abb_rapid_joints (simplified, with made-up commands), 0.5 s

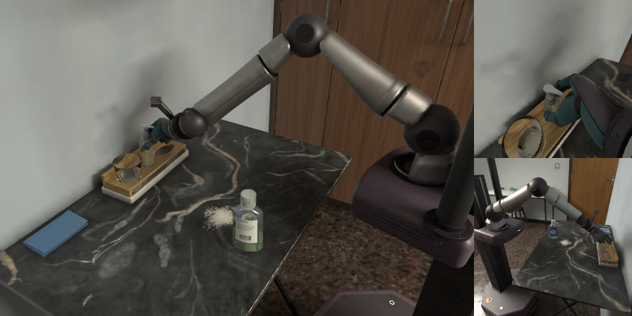R joints -14 62 25 73 67 -39 -8, 746 307 859, 52 50 -69, 71 -71 2, 30, tips 15 22 124, 24 66 125, 6 69 125, -10 43 56, -22 42 51. Torso joints 626. Base. Camera -175 869 1483, 58 -60 -54, -72 -69 0
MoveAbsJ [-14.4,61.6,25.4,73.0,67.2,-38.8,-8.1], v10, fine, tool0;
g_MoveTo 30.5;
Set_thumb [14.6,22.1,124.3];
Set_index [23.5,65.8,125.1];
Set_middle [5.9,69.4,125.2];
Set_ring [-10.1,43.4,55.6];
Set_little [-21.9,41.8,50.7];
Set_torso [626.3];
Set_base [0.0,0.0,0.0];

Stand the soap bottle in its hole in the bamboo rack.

MoveAbsJ [-14.8,63.4,25.0,72.3,65.5,-38.9,-6.3], v30, fine, tool0;
g_MoveTo 15.9;
Set_thumb [15.5,38.4,121.0];
Set_index [22.6,58.8,123.2];
Set_middle [5.8,60.7,122.3];
Set_ring [-10.3,43.7,55.4];
Set_little [-21.2,41.0,51.4];
Set_base [-0.1,0.0,0.0];
